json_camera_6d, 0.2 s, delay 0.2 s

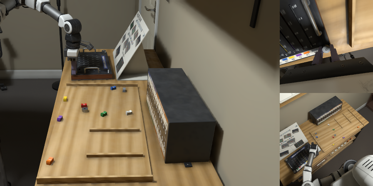R -326 -111 1563, -6 89 45, 7 45 -89, 24. Base. Camera 1462, 5 -89 -45
{"arm": {"position": [-0.326, -0.111, 1.563], "rotation": [0.996, 0.024, 0.086, 0.066, 0.452, -0.890], "gripper": 0.024}, "base": [0.000, 0.000, 0.000]}

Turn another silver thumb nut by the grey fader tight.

{"arm": {"position": [-0.324, -0.111, 1.563], "rotation": [0.643, 0.372, -0.670, -0.764, 0.251, -0.594], "gripper": 0.000}, "base": [0.000, 0.000, 0.000]}
